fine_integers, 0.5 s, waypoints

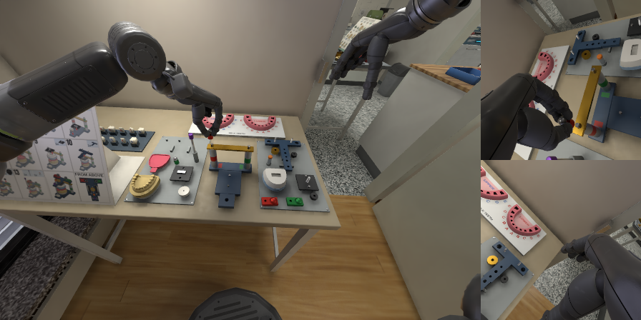R 507 -358 1107, 0 0 -100, 100 0 0, 96, tips 15 -12 123, 21 106 124, 4 106 125, -13 107 122, -28 104 102. L 541 -19 980, 0 0 -100, -49 87 0, 4, tips 15 -36 124, 24 -53 125, 6 -57 125, -10 -43 56, -22 -42 51. Base. Camera 172 -20 1248, 67 -16 -72, -20 -98 4
50665,-35810,110710,-22193,-22181,8,9600,1493,-1202,12307,2112,10563,12425,394,10632,12533,-1256,10667,12163,-2815,10435,10223,54102,-1865,97996,8038,-30353,-6,352,1525,-3641,12400,2385,-5260,12495,632,-5727,12513,-1003,-4313,5567,-2202,-4217,5054,0,0,0

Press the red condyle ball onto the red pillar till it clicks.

50706,-35789,110679,-22202,-22187,3,9600,1492,-1200,12307,2112,10562,12425,393,10631,12533,-1256,10666,12164,-2815,10434,10224,54168,-2057,96799,8175,-30336,30,0,1580,-4662,12088,2260,-4866,12298,585,-5063,12196,-1035,-4253,5586,-2132,-4132,5092,2,0,0
